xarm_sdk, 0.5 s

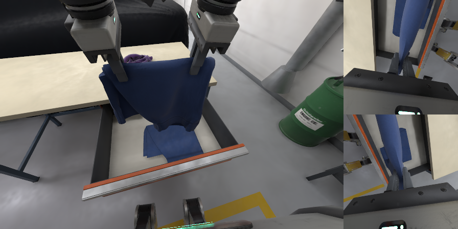R 402 -91 464, 21 12 -97, 97 7 22, 12. L 390 83 464, 22 -1 -98, -97 -8 -22, 11. Base. Head -6 49. Camera 118 -8 614, 66 -7 -75, -10 -99 0
right.set_servo_cartesian([402.2, -91.1, 464.0, 167.2, -6.0, 95.6])
right.set_gripper_position(90)
left.set_servo_cartesian([389.7, 82.9, 463.7, -167.4, -1.7, -85.8])
left.set_gripper_position(88)
base.move(0.0, 0.0, 0.0)
head.move(-5.7, 48.7)

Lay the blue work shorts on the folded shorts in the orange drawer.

right.set_servo_cartesian([396.0, -146.0, 458.5, 167.7, -6.0, 99.1])
right.set_gripper_position(53)
left.set_servo_cartesian([373.5, 28.0, 457.7, -168.1, -1.9, -82.8])
left.set_gripper_position(52)
base.move(-0.2, 0.0, 0.0)
